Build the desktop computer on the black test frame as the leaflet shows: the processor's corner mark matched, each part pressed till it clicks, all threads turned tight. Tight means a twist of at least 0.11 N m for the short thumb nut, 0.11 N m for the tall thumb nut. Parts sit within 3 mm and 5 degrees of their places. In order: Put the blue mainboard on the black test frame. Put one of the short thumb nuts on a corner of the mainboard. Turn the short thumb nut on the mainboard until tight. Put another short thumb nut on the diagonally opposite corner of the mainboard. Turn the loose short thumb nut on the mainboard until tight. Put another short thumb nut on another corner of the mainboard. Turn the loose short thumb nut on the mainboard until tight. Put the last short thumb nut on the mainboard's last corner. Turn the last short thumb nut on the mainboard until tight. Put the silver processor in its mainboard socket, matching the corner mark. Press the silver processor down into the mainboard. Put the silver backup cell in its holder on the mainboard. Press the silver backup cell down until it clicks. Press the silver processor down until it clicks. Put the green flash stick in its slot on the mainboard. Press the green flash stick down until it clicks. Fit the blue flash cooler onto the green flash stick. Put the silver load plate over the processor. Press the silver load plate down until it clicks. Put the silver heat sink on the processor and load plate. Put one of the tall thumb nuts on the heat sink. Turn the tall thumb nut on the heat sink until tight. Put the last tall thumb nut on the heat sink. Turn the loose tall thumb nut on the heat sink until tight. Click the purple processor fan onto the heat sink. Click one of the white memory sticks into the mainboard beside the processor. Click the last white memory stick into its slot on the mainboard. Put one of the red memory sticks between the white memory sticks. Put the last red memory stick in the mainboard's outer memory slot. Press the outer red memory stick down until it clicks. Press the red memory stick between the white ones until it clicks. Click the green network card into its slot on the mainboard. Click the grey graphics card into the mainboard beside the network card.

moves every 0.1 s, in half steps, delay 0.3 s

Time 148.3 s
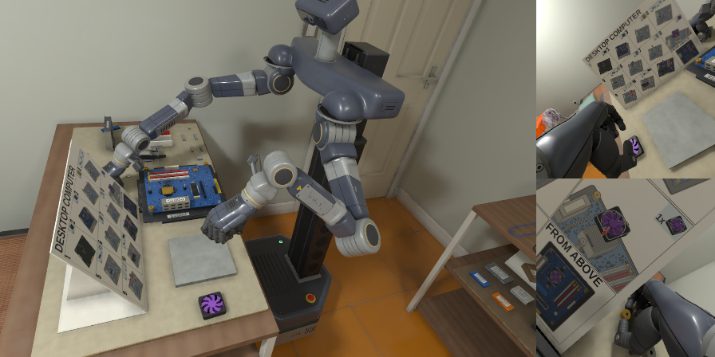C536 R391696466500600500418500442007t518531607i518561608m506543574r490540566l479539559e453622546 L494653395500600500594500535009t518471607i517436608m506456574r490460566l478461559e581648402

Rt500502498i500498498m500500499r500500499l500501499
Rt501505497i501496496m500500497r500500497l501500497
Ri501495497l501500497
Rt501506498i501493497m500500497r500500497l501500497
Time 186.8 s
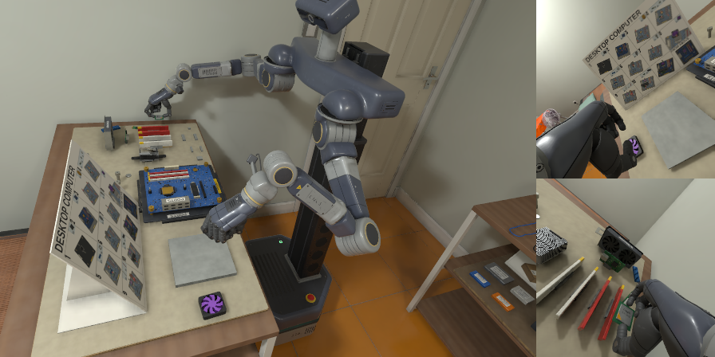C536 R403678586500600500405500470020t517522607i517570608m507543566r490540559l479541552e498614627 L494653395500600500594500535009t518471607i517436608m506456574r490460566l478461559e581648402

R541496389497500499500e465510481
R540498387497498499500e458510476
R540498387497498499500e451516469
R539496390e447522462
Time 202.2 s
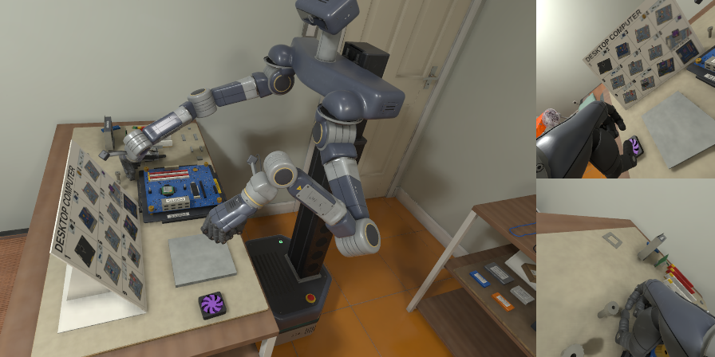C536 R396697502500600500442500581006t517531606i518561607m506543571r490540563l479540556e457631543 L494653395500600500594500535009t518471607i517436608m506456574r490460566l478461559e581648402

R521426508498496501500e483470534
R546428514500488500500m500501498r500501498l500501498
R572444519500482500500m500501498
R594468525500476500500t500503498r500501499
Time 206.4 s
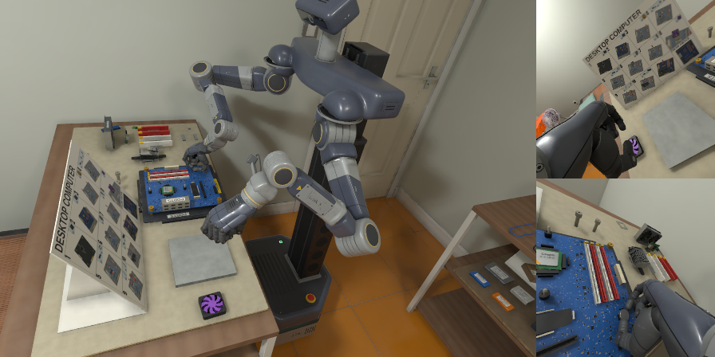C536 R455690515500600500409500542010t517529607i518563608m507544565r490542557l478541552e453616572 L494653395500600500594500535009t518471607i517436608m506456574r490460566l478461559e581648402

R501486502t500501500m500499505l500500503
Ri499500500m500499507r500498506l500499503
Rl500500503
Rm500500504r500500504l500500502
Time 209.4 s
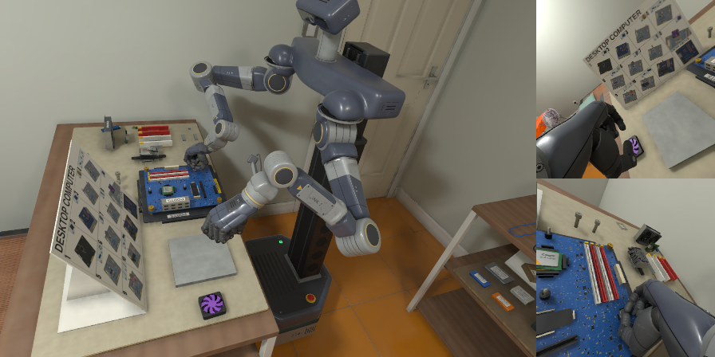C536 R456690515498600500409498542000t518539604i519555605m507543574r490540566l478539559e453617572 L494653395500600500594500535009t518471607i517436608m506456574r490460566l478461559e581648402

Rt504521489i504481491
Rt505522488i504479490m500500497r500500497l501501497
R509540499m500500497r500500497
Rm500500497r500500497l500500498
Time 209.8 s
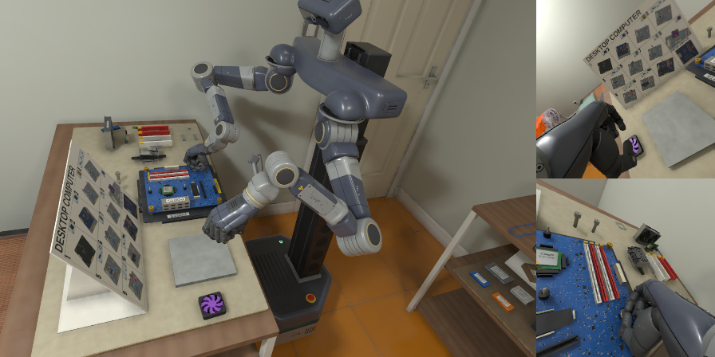C536 R455691515497600499410498543000t517542600i520554601m507543572r490540564l479539558e453618572 L494653395499600500594501535009t518471607i517436608m506456574r490460566l478461559e581648402

R509538499t504519490i503481492r500500499
R507532500t502509498i501490499m500500502r500500502l501500501
R507520500t501496505i499502505m499500505r500499503l500500502
R504504500t500490506i498506506m499500506r500500502
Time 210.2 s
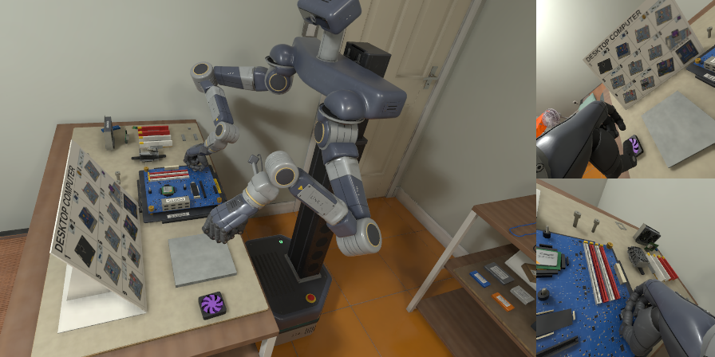C536 R455691515497600500410498543000t517543600i520555601m507543568r490540561l479540555e453618572 L494653395499600500594501535009t518471607i517436608m506456574r490460566l478461559e581648402

R503486501t500488506i497507506r500500502l500500502e498488501
R504472502t500488506i497508506r500500502l500500502e497480502
R504466502t500495502e497478502
R502474503t500501500i500501500r500500502l500500502e499488503
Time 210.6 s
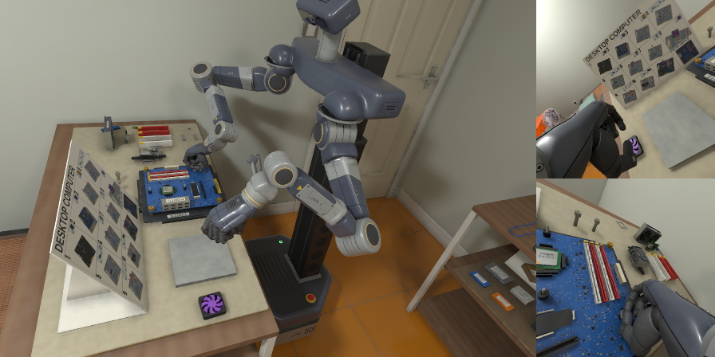C536 R455690515500600500409500542000t517539604i520556605m506543573r491540563l479540557e453616572 L494653395500600500593500535009t518471607i517436608m506456574r490460566l478461559e581648402

R501486502i500499499e499494503
Rt500502499
hold
hold
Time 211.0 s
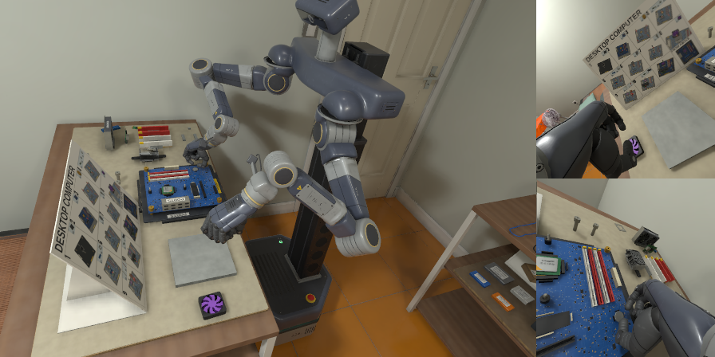C536 R456684515500600500409500542006t517532607i518562609m506543574r491540566l479539559e452614573 L494653395500600500594500535009t518471607i517436608m506456574r490460566l478461559e581648402

hold
hold
R496496489500508500500t500491501i499509499
R486494473500520500500t499485501i498515499e494506464
R476488449500536500500t498486501e490484425
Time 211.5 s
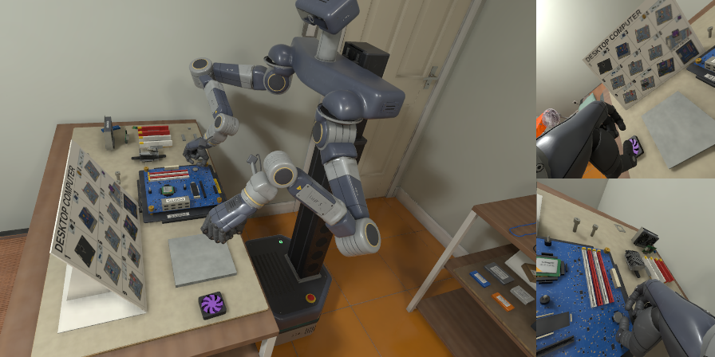C536 R456684515500600500409500542004t517533606i518561608m506543574r491540566l479539559e452613573 L494653395500600500594500535009t518471607i517436608m506456574r490460566l478461559e581648402

R466482427500550500500t498492500i499507500e490460394
R462478413500558500500t499497499e500452379
R460476407500562500500e512458376
R461476412498560501500e522468384
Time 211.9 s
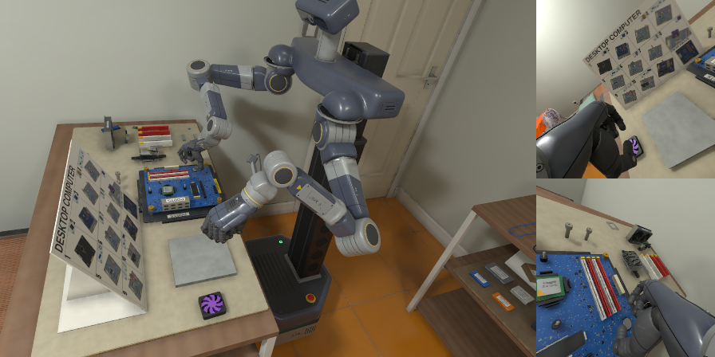C536 R450682505500600500423500564026t516518607i516576607m506543574r491540566l479540560e450610558 L494653395500600500593500535009t518471607i517436608m506456574r490460566l478461559e581648402

R463480419498556501500e530484395
R470502439498544501500e530510414
R481530460498528501500e526532438
R487538482498514501500
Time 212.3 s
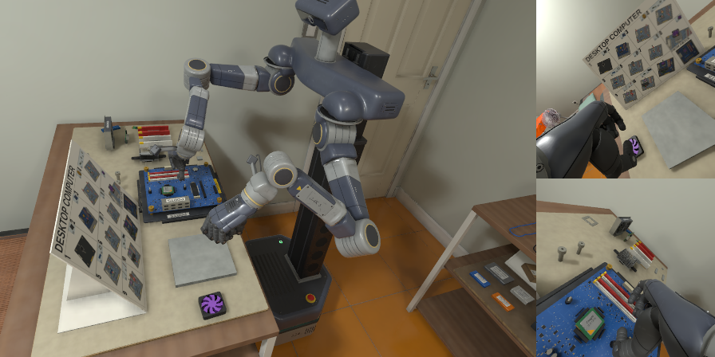C536 R441677485500600500459500591027t516517606i516576607m506543574r491540566l479540560e454603533 L494653395500600500594500535009t518471607i517436608m506456574r490460566l478461559e581648402

R493528497498506501500
R499516503
hold
hold
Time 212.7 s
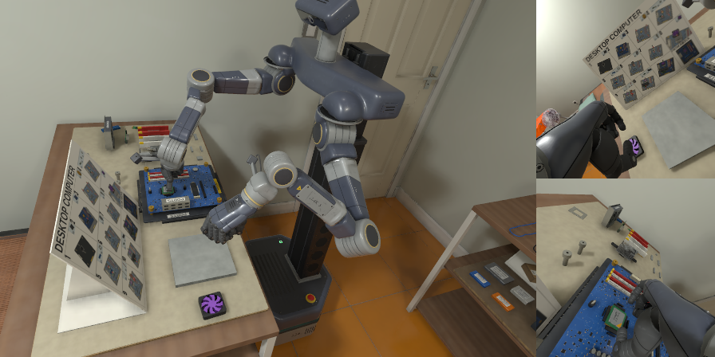C536 R438683479500600500472500596027t516517606i516576607m506543574r491540566l479540560e458608524 L494653395500600500594500535009t518471607i517436608m506456574r490460566l478461559e581648402

hold
hold
hold
hold
R502504503
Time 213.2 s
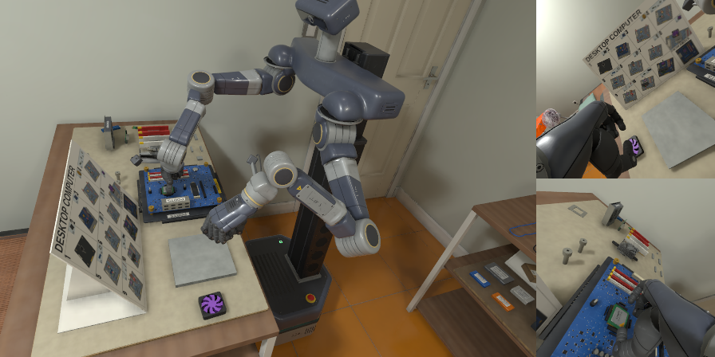C536 R438684479500600500472500596027t516517606i516576607m506543574r491540566l479540560e458609524 L494653395500600500594500535009t518471607i517436608m506456574r490460566l478461559e581648402

R502510503
R501518502
R501522502
R503518501
R501510502
R501504502
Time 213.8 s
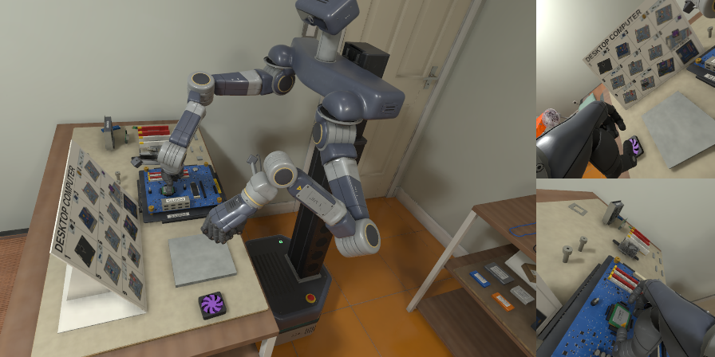C536 R438687479500600500472500596027t516517606i516576607m506543574r491540566l479540560e459611524 L494653395500600500594500535009t518471607i517436608m506456574r490460566l478461559e581648402

Rt501500500
hold
hold
hold
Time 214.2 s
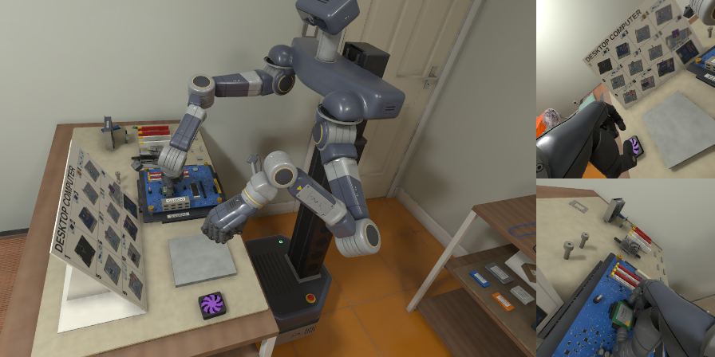C536 R438689478500600500472500596027t516518606i516576607m506543574r491540566l479540560e459612523 L494653395500600500594500535009t518471607i517436608m506456574r490460566l478461559e581648402

Rt501504500i500495501
hold
R500504504t501504500
Rt501503500i501495500
hold
Rt500500501i501495500
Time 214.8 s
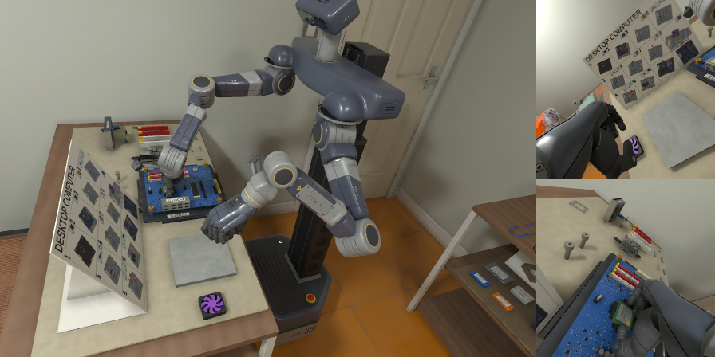C536 R438689479500600500472500596021t516521606i517572607m506543574r491540566l479540560e459612523 L494653395500600500594500535009t518471607i517436608m506456574r490460566l478461559e581648402

Rt500498500i500499500
Rt500501500i500497499m501500497r500501498l500500498
R503500501r500500497
R503498501t500503500i500496499m500500497l501500497
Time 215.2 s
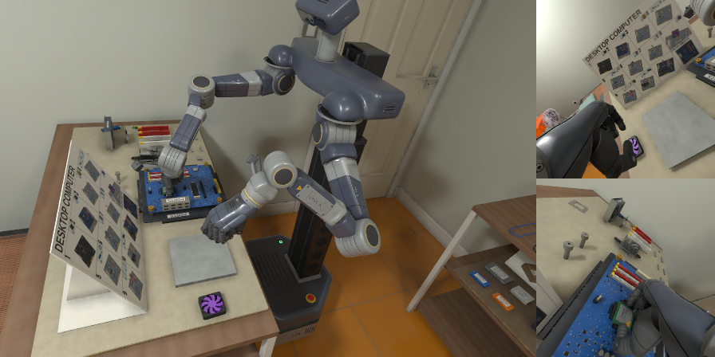C536 R438689479500600500472500596019t517522606i517569608m506543574r491540566l479540560e459612523 L494653395500600500594500535009t518471607i517436608m506456574r490460566l478461559e581648402

R503494501501498502500i501495499m500500497r500500497
R503492501499494503500t500502499m500500497r500500497l501501498
R501492502499492505500t500503499i500496499m500500497r500500497l500500498
R501494502499492505500i500496499m500500497r499500497l500500498
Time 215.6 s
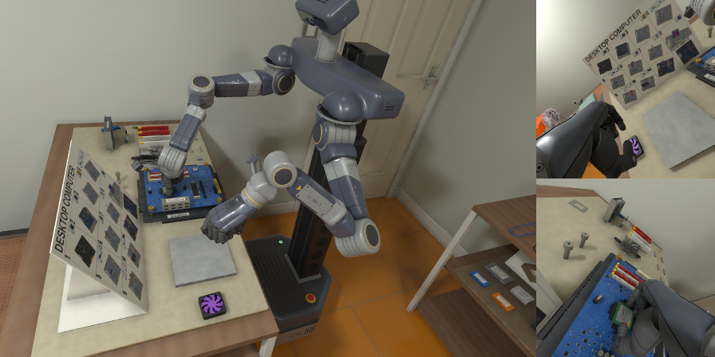C536 R438689479500600500472500596015t517524606i517566607m506543571r491540563l479540557e459612523 L494653395500600500594500535009t518471607i517436608m506456574r490460566l478461559e581648402

R502496503500494504500m500500497l500500498
R501498502500496504500t501502500i501496499r500501498l500501498
Ri501496499m500501498r500501499
Rt500502500i500497500r500501499l500501499
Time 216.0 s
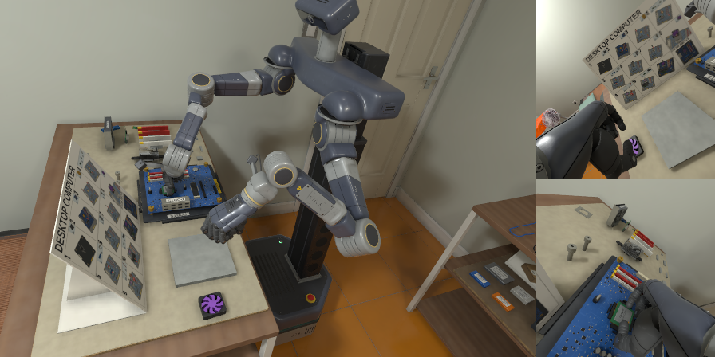C536 R438688479496600500467499594011t517527605i518564607m506543567r490540559l479540554e458611525 L494653395500600500594500535009t518471607i517436608m506456574r490460566l478461559e581648402

R502498503t500503502i500497502m500500509r500500508l500498507
Rt500504501i500497502
Rt500504501i500496501
Rt500504500i500495500
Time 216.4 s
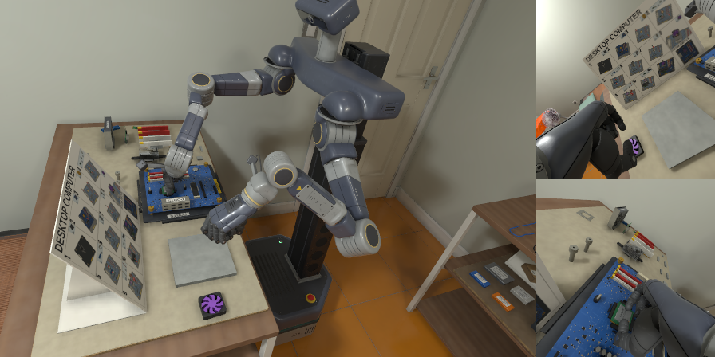C536 R438688479495600500466498594007t517530606i518560607m506544567r490540560l479540554e458611524 L494653395500600500593500535009t518471607i517436608m506456574r490460566l478461559e581648402

Rt500504500i501495500
Ri501495500
Rt500503500
Rt500501500i499505500
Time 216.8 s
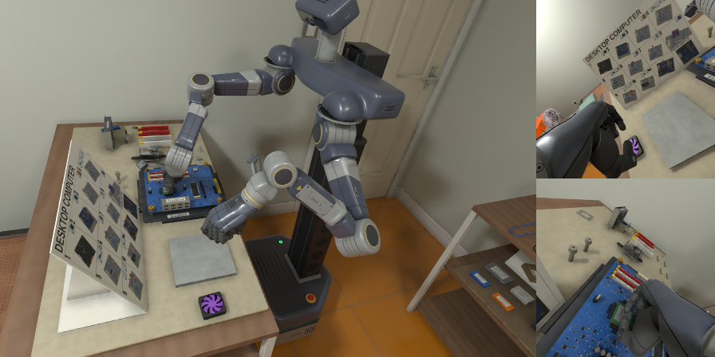C536 R438688479495600500466498594000t517535607i519555608m506544574r490540566l478539560e458611524 L494653395500600500594500535009t518471607i517436608m506456574r490460566l478461559e581648402

hold
Rt500499500
hold
hold
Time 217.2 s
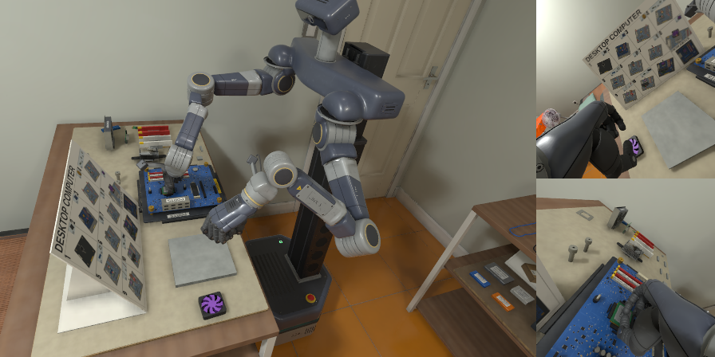C536 R438688479495600500466498594000t518537607i519556608m506544574r490540566l478539560e458611524 L494653395500600500594500535009t518471607i517436608m506456574r490460566l478461559e581648402

R501500502500500496500
R501502502499500491500
R501510502500500493500
R501520502
R502530499
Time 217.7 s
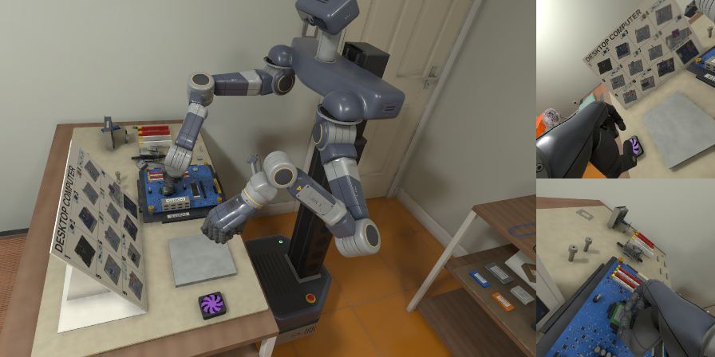C536 R438688479497600500466499594000t517536607i518558608m506544574r490540566l478539560e458611525 L494653395500600500594500535009t518471607i517436608m506456574r490460566l478461559e581648402

R503540498i500500501
R503544498t501503500i500498501r500500499l500500499
R502546499t501509497i501492498m500500497r500500497l501501498
R502548499t503517492i503484494l501500497
